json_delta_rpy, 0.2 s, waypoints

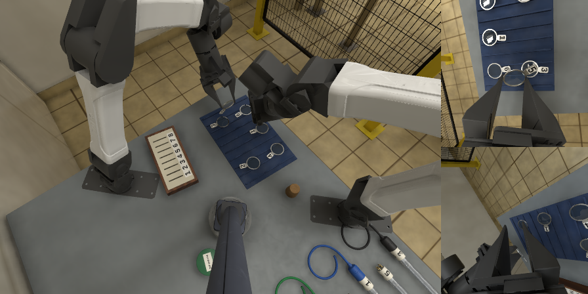R 290 -96 130, 57 10 -82, -76 -30 -57, 26. L 306 48 74, -22 -37 -90, -40 88 -27, 37. Camera -99 9 624, 43 6 -90, 14 -99 0

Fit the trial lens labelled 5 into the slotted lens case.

{"right": {"position": {"x": -13.1, "y": 25.2, "z": 6.2}, "rotation": {"roll": -1.9, "pitch": -3.4, "yaw": 7.2}}, "left": {"position": {"x": 3.0, "y": -2.1, "z": 4.6}, "rotation": {"roll": -2.9, "pitch": 4.4, "yaw": 3.5}, "grip": 0.47}}
